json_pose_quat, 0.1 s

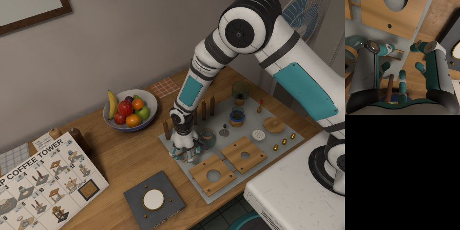R 491 198 106, 0 1 -100, 58 81 1, 66, tips 0 -41 146, 39 -13 146, 24 34 146, -24 32 146, -38 -13 146. Base. Camera -6 464 949, 62 -29 -73, -51 -85 -10
{"arm": {"position": [0.491, 0.198, 0.106], "rotation": [0.001, -0.307, -0.952, -0.003], "gripper": 0.066, "thumb": [0.000, -0.041, 0.146], "index": [0.039, -0.013, 0.146], "middle": [0.024, 0.034, 0.146], "ring": [-0.024, 0.032, 0.146], "little": [-0.038, -0.013, 0.146]}, "base": [0.000, 0.000, 0.000]}

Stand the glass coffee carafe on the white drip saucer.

{"arm": {"position": [0.507, 0.149, 0.111], "rotation": [0.000, -0.307, -0.952, 0.000], "gripper": 0.068, "thumb": [0.000, -0.042, 0.147], "index": [0.040, -0.013, 0.147], "middle": [0.024, 0.034, 0.147], "ring": [-0.025, 0.034, 0.147], "little": [-0.039, -0.013, 0.147]}}
